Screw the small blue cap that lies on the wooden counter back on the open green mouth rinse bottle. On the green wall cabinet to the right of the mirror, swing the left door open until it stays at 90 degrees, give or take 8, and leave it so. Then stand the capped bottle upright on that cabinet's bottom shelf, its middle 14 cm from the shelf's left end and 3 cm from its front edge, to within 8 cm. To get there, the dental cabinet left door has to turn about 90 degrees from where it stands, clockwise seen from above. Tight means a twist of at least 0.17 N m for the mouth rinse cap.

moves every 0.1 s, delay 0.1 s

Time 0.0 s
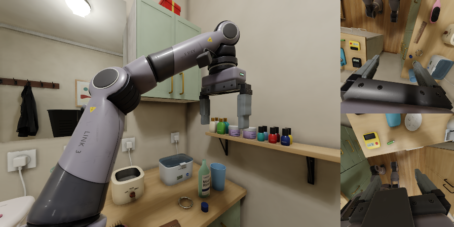C501 R600540216500600500553500415094e579503149 L534509322501600501448500585094e471489315 E557501

hold
E492510
E473533
E452558
E443570
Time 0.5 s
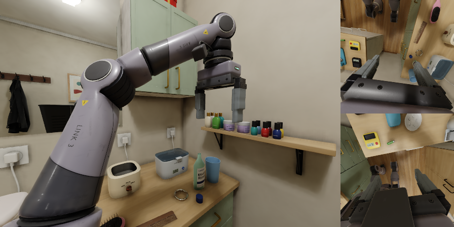C507 R600538224500600500560500420094e586501156 L525506324501600501440500580094e464486311 E553507

E452558
hold
hold
hold
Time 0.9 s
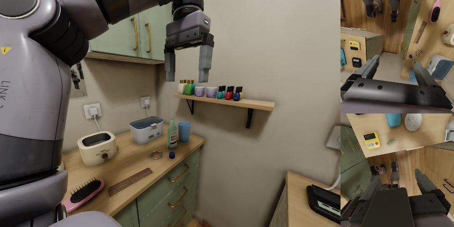C518 R599533240500600500572500431094e596496170 L509502327501600501428500570094e450482304 E543518

hold
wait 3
R500497500 L500497500
R500491500e500491500 L500491500e500491500
R500483500e500482500 L500483500e500482500
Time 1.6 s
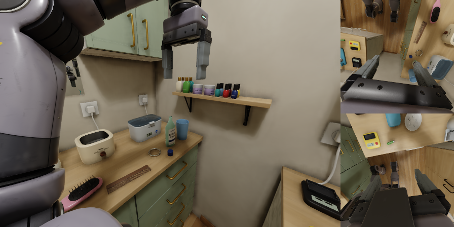C518 R599533241500600500573500431094e596495171 L509501327500600501428500569094e450481304 E543518

R500476500e500477500 L500476500e501477500
R500474500e499477501 L500474500e502477499
R500475500e499477501 L500475500e502477498
R500478500e500478500 L500478500e500478499
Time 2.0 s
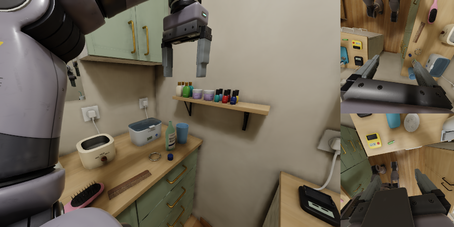C518 R599532241500600500573500431094e596494171 L509500327500600501428500569094e451480303 E543518

R500480500e501479500 L500480500e499479502
R500484500e501480499 L500484500e496480503
R500492500e501487499 L500491500e496486501
R500498500 L500498500
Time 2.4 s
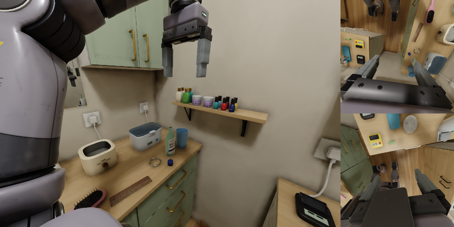C518 R599533241500600500573500431094e596495171 L509501327501600501428500569094e450481304 E543518

hold
hold
hold
L508507506495498493500e497509516
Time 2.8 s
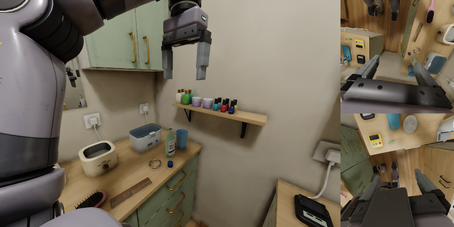C518 R599533241500600500573500431094e596496171 L509502327501600501428500569094e450481304 E543518

L518516514488495486500e493521533
L526526523481492479500e489534547
L531530527477489474500e485540546
L533532528474486472500
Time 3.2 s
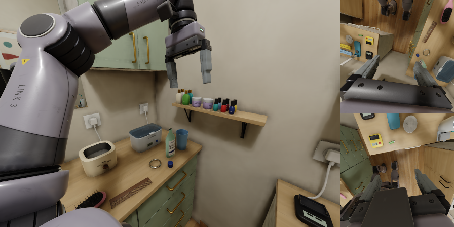C518 R599533241500600500573500431094e596496171 L517509333523596482426529560094e446494320 E543518

L534532529473483472500
L532532529472480474500
L528532530472478476496e477542522
L524533530472477478500e476541516
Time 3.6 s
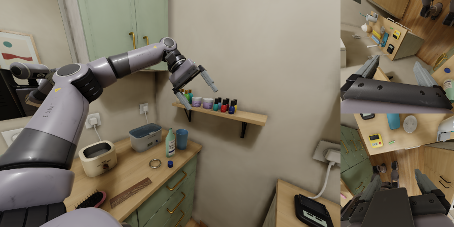C518 R599533241500600500573500431094e596496171 L531522345563567460435573521094e437512332 E543518

L521536530472475480489e477540512
L518539530472472483500
L514541529473470486491
L510544527473469489500
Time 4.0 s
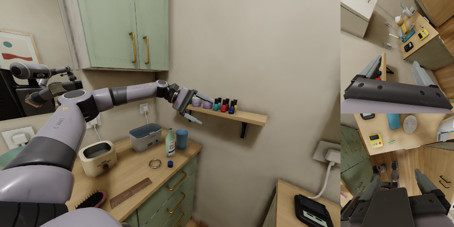C518 R599533241500600500573500431094e596496171 L539537357590530469460585467074e428528336 E543518

L506546525473468491492
L501547522473467495500
L497548520474467499494
L492546518475467502500
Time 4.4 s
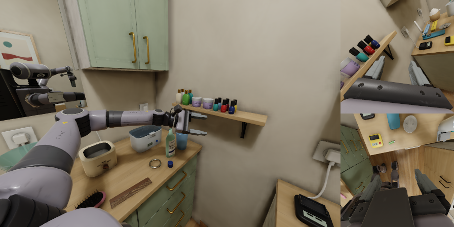C518 R599533241500600500573500431094e596496171 L542556368599515505494566425060e422540336 E543518

L487545517475468505500
L480544517475468507500e497503499
L475544516475468508500e500501500
L469546514474468510500
